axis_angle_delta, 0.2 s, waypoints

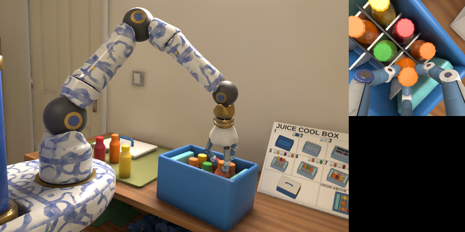R 418 -325 167, 27 4 -96, 14 -99 0, 28, tips 0 -20 146, 20 12 146, -19 11 146. Base. Camera -398 -620 493, 84 51 -20, 53 -85 6

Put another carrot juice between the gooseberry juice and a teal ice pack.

position: -0.1 0.0 -1.6; gripper: 1.3; thumb: 0.0 2.5 -1.4; index: -3.1 -1.9 -2.2; middle: 3.3 -1.7 -2.3
base: 0.0 0.0 0.0
